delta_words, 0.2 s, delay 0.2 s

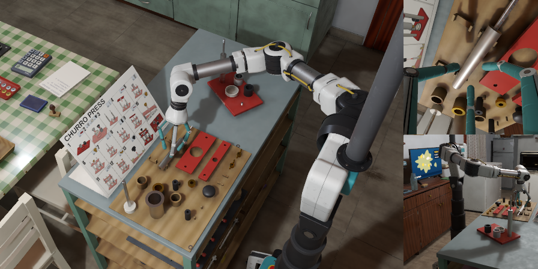R -120 1400 1030, -16 95 -27, 87 0 -50, 48, tips 0 -30 199, 27 15 199, -26 15 200. Base. Camera 1461, 0 78 62, 100 0 0

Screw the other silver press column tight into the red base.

R right 1 down 28 close 1t500500501i500500500m500500500 B500500500
